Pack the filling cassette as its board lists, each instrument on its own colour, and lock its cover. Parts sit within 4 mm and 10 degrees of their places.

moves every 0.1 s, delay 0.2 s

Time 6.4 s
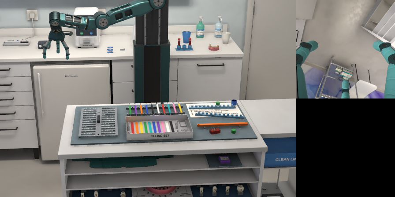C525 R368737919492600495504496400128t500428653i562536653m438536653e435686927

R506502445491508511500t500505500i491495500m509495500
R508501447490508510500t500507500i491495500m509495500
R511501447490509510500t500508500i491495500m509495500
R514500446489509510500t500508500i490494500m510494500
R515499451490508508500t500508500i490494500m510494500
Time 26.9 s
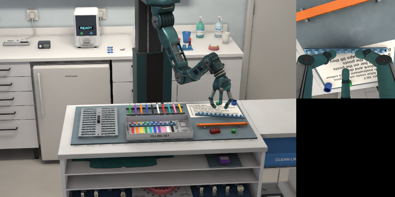C525 R595770819500600499423501564048t500468653i528516653m472516653e552751875

R499526501
R499527501
R500523501
R500515500500499500500
R500507500
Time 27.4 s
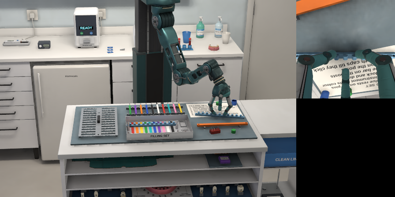C525 R595780819500600501423500563048t500468653i528516653m472516653e550754878

R500502500500500500500
hold
hold
Rt500507500i494497500m508495502
hold
Rm509495502
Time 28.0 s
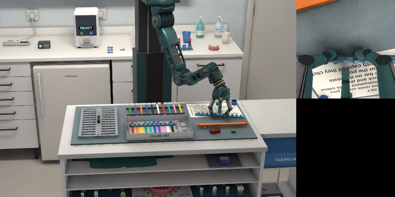C525 R595783819500600501422500563048t500468653i528516653m472516653e549755879

Rt500506499m510494500
Rt500502500m511493499
Rt500500499m511493498
Rt500498500m508495498
Rt500497500m512493495
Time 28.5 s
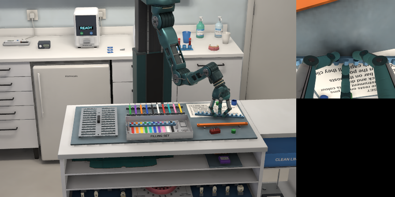C525 R595783819500600501422500563028t500477652i522513653m485509655e549755879

Rt500497500i499499499
Rt500497500i498499499
hold
Rt500500501i497498498
R500499500t500503501i496498498
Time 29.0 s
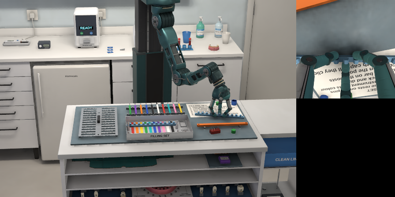C525 R595783819500600501422500563027t500473652i523513653m489506655e549755879

R500493500
R500486499
R499475498
R495468497
R482470491500499500500
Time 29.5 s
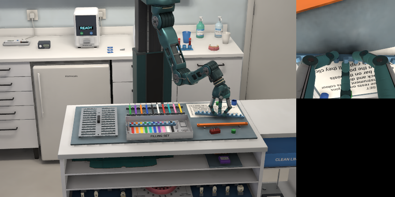C525 R595780819500600501422500563025t500473654i522513652m491505654e550754878

R469479483500498500500
R459489476500496500500
R454495474500496500500
R451499473500496500500
R451500473500497501500
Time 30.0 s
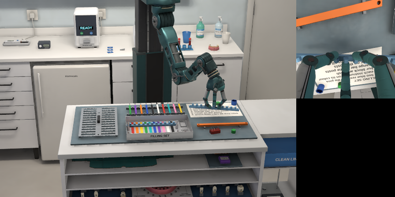C525 R584768813500600500421500561025t500473654i522513652m491505654e547750871

R452500473500497501500
R453500473500496500500
R452499472500496500500
R452500473500496500500
R452499473500497500500
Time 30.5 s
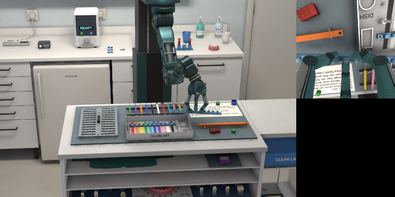C525 R559768800500600500417500556025t500473654i522513652m491505654e534747863

R452500473500497500500
R453500473499497501500
R453500473499496501500
R452500473499496500500
R452500473500496500500
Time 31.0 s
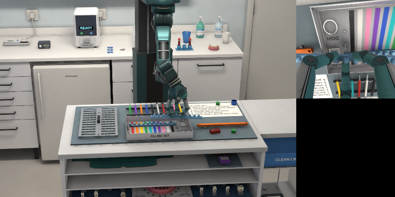C525 R534768786500600500414500550025t500474654i522513652m491505654e521739854

R455502475500497500500
R461504478500497500500
R474508485
R486510492
R495508498499500501500
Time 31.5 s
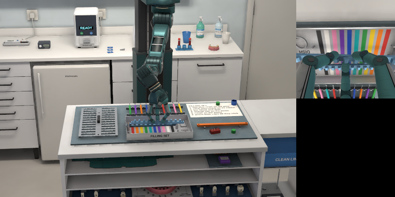C525 R510769773500600501411500545025t500474654i522513652m491505654e508723845

hold
R501500500
hold
hold
R501503501501499499500
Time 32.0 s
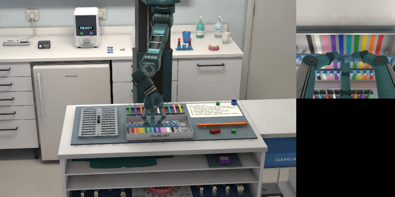C525 R507772771499600500410500544025t500474654i522513652m491505654e506720843

R503507501501498499500
R502512500
R500516500
R499515500
R499513500
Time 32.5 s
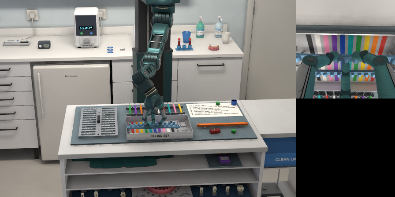C525 R507774771500600501410500543025t500474654i522513652m491505654e506719843

R500508500
R500505500
R500502500
hold
hold
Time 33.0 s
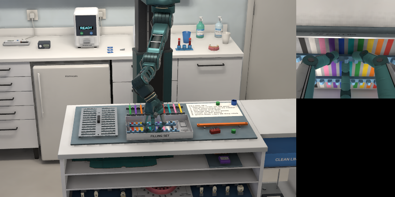C525 R507780771500600501410500543025t500474654i522513652m491505654e506719843

Rt500501499i500500501m504498498
Rt500500499i500500501m501500500
Rt500499500i501500500m499500500
Rt500498500i502501499m499501499
R500498500t500497500m498501499
R500497500t500496501i503502500m497501500
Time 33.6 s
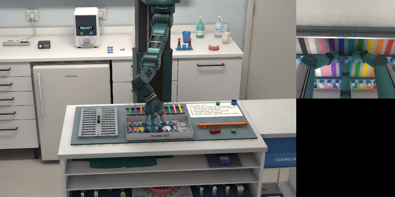C525 R507780771500600500410500543026t500473653i522513653m490506655e505719843

R500495500t500493500i508504501m490506500
R500495500i508505500m485509499
R500496500t500498499m485509499
Rt500502499i501501500m490506499
Ri498499500
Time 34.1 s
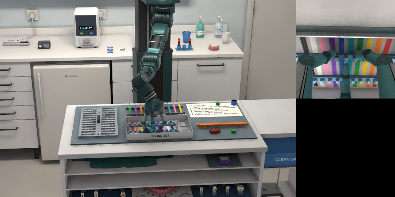C525 R507779771500600500410500543043t500466653i529517652m482511654e505719843

Ri497498501
hold
R500495500e500493499
R500486500e500485499
R500478500e500478500
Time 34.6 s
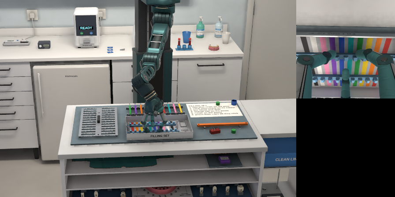C525 R507778771500600501410500543049t500468653i529517653m472516653e505719843

R501474501e500477500
R501473501e500476500
R500476500e500476500
R500484500e500479499
R500493500
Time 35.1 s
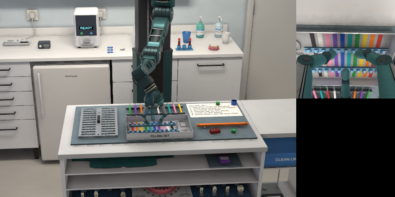C525 R507768771500600500410500543049t500468653i528516653m472516653e506709843

hold
R500500500
hold
hold
R502500507500502500500t500503500i497498500m503498500
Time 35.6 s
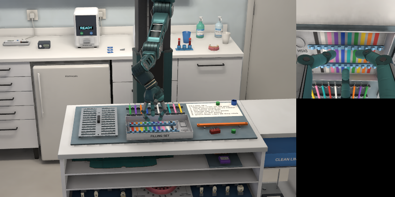C525 R507763771500600501410500543049t500468653i528516653m472516653e506704843

R504501515500504501500t500509500i492495500m508496500
R507503526500506502500t500512500i489494500m511494500
R508502533500508502500t500504499i497498499m503498499
R510503541500510502500t500510496i486492494m514492494
R511503547500512503500t500504500i496498500m503498500
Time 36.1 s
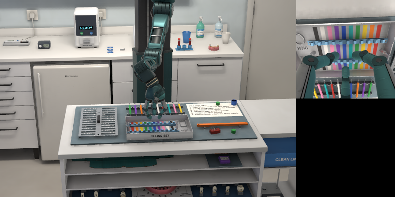C525 R509764778499600500412499548030t500477653i521512653m479512653e507715849

R513503553499513503500t500507498i491495496m509495496
R514503555499514503500t500496502i504502502m496502502
R514503555499514503500t500501500i498499500m501499500
R514504555499514503500t500511495i487492493m513493493
R514504554499513503500t500500501i501501502m499501502
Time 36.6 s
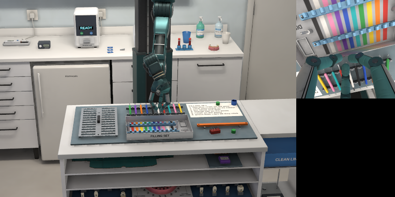C525 R515766804494600499425496566018t500482651i514508650m486508650e514738870

R513504552499513503500t500505498i493496497m507496497
R511502545499511503500t500493504i509505505m492505505
R508502533500508502500
R505501519500505501500i507504503
R502501508
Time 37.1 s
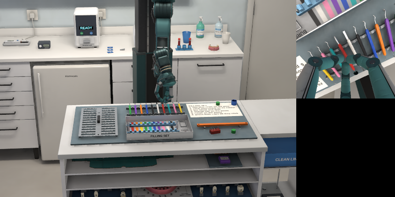C525 R522767830489599498442495581011t500485651i511506651m489507650e521751894

R501501502501501500500
R500500499
hold
R500501499
R500506500
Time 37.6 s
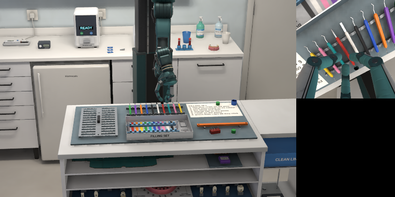C525 R523768833488599499445494583020t500482653i516509652m484509653e522752899

R500514499
R501522499500500501500
R501526499
R501524499
R500519500
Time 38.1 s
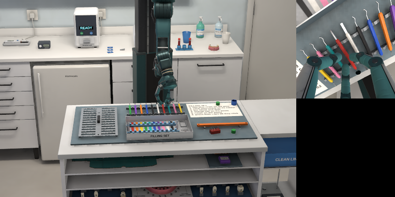C525 R523774832488599500445493583020t500482653i516509652m484509653e522752901

R500512500
R499507500
hold
R500501500
hold
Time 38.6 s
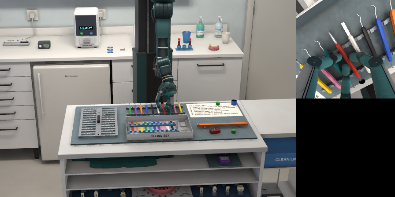C525 R523782832487599500445493583020t500482653i516509652m484509653e522753906

hold
Rt500508500i496498500m507496500
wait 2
Rt500506499i496497499m506497499
Rt500507498i493496498m507496498
Rt500508497i491495496m508495497
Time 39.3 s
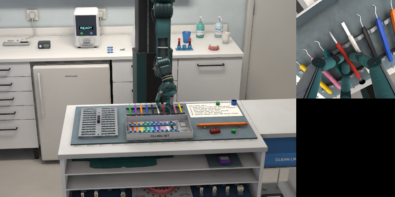C525 R523782832487599499445493583012t500488653i515509653m489507653e522753906

Ri488493494m508495496
Rt500505497i486492493
Rt500503497i484491491m505497496
hold
hold
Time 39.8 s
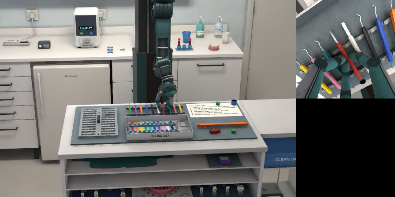C525 R523782832487599499445493583006t500492653i515509654m492504653e522753906

hold
R500492500
R499484498
R493478489499500501500
R485478478500500502500
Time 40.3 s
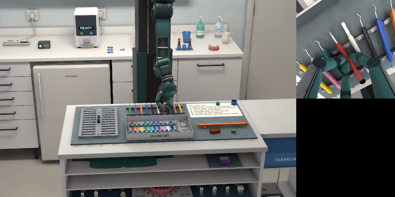C525 R523781832487599500445493583007t500491652i514508653m492505652e522753905

R477484465500500504500
R471492456500500505500
R468498451499500506500
R467499450499500506500
R468499452499500506500
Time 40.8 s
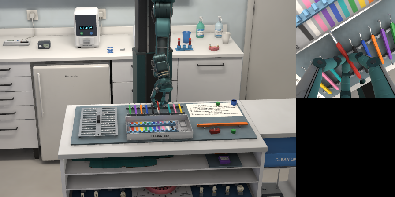C525 R515772819483599499445491583007t500491652i514508653m492505652e520749890

R468499452499500506500
R467500451498500506500
R468501451498500506500
R469502453498500505500
R472503457499500505500
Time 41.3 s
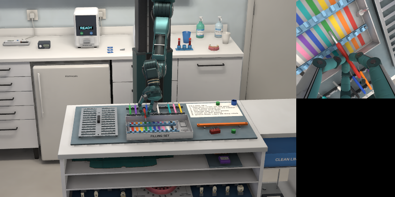C525 R497772795473596499446486583006t500491651i514508653m492505652e514738870

R479505469t500497502i503502501m498501501
R488507481499500502500t500495503i505503502
R495506492t500495504i507504503m497502502
Rt500499501i503502502m499501501
Rt500502499i499499500
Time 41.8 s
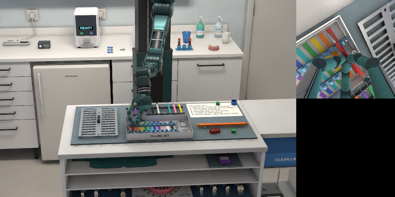C525 R484774776467594499448483584006t500489653i511507652m491505652e509725856

Ri497498499m501499499
hold
Rt500501499
R500500500t500499500i506503500m492505500
Rt500498500
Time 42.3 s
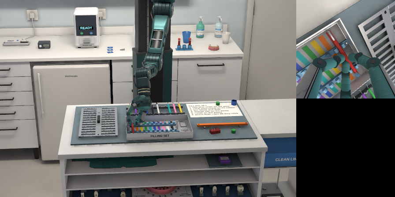C525 R484775776466594498448483584008t500489653i513507653m491505653e508724856

Ri505503500m493504500
hold
hold
hold
hold
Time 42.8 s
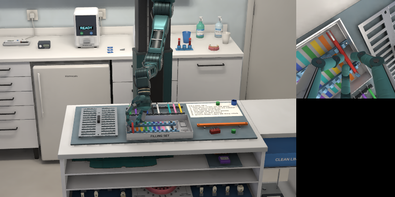C525 R484775776466594498448483584019t500488653i518511653m483510652e508724856

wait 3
R502503501502495498500
R503506503503491497500
R502508503503491497500
R500510502502494497500
R498511500501496498500
R497510500
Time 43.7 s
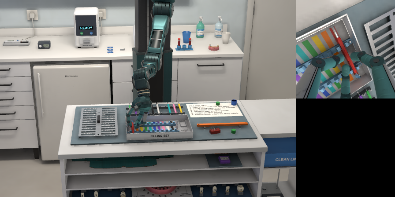C525 R485777777470595498439482577019t500488653i518511653m483510652e507724856

R498507500
R498505500
hold
hold
Ri501501499
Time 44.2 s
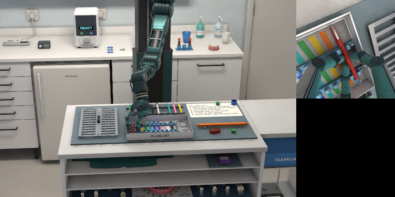C525 R484781777471596498437483576019t500488653i518511653m483510652e506723855

hold
Rt500502499i498499499m505497500
Rt500502500i494497501
Rt500502500
hold
Rm503498499
Rm505497499
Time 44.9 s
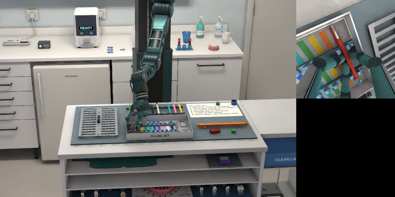C525 R483781777471596498437483576013t500489653i516509654m486508653e506723855

Rt500501499m506497498
Rt500502499m506497498
Rt500502498m505497497
Rm504498497
hold
hold
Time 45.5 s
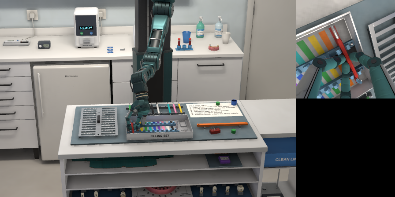C525 R484781777471596498437483576010t500491652i516509654m490506652e506723855

hold
Rt500498503m495503503
Rt500496504m493504504
Rt500496504m491505504
R500499500m493504503
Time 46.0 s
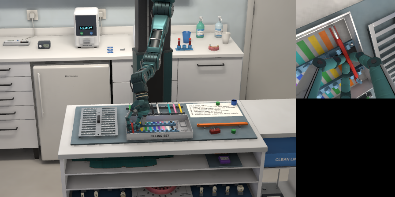C525 R484781777471596498437483576011t500490653i516509654m489506652e506723855

R501499500t500500499m497502500
R501499500t500502497m503498498
R501499500t500504496
Rt500505495
Rt500505496
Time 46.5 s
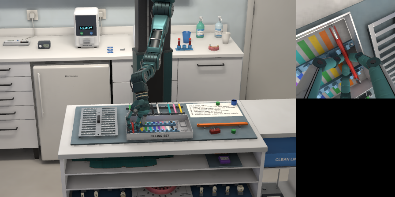C525 R484781777471596498437483576015t500488653i514508654m483510654e506723855

Rt500505497m502499499
Rt500503500i496498498m504498499
Rt500501503i494496497m506497498
Rt500499504i491495495m507496497
Rt500497504i489493493m507496497
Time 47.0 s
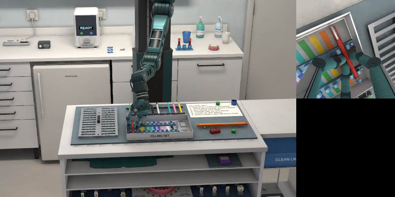C525 R484781777471596498437483576011t500492651i515509654m487508653e506723855

Rt500497502i487492492
Rt500497500i486492491m505497498
hold
hold
Rt500503497i499499501m499501500
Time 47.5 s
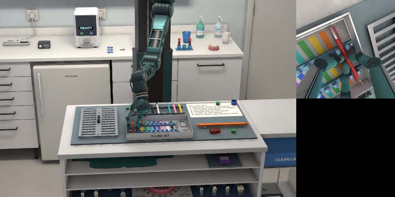C525 R483780777471596498437483576011t500488655i513508652m489507652e506723855

Rt500506495i498499501
Rt500508494i496498501m498501500
Rt500507495i493496499m498501499
Rt500504497i490494496
R500499500t500500501i488493493m500500499
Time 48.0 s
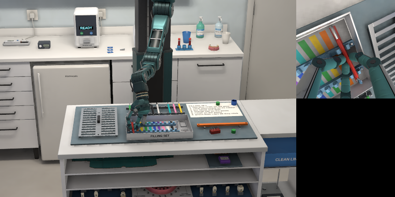C525 R484781777471596498437483576010t500492650i515509655m487507653e506723855

R502494500
R505489501
R511489501501500496500
R517492503502500491500t500497502i505503501m501499501
R521495503502501486500i505503502
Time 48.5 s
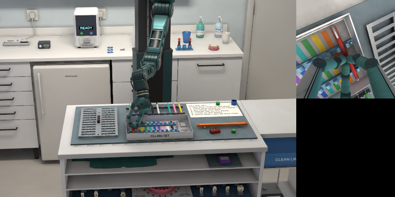C525 R485778777472596498437483576004t500492651i507504651m487508652e506723855

R519498504501501486500
R511499502
R503500501500500497500
hold
R500500500
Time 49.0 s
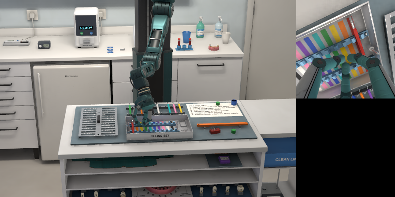C525 R493776778489599500435493576009t500490652i512507652m488507653e506723855

R498500500500500502500t500494500i502501500m499501500
R491499498499501506500t500492500i504503500m496502500
R485499497499502510500t500493500
R482499496498502511500
R484499497498502510500
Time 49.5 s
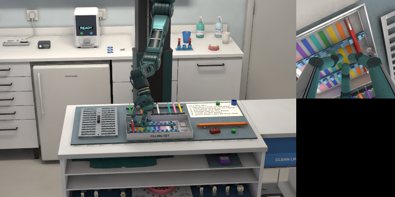C525 R491776778484599499436491577016t500484652i514508652m486508652e506723855

R490500498499501507500
hold
hold
Rt500504500i503502500m499501500
Rt500506500
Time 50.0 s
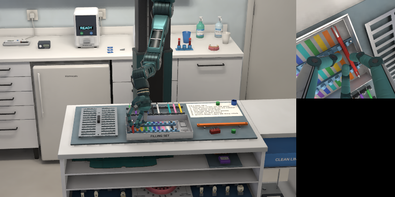C525 R485776777472596498439484578020t500482652i516509652m484509653e507723855

hold
hold
hold
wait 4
R499504500500499500500
R497508500501498499500
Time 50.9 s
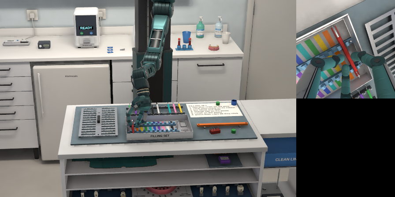C525 R485776777472596498439484578020t500488652i519511653m483510653e507723855

R496511500501498499500
R496511500500498500500
R498510501
R499507500
hold
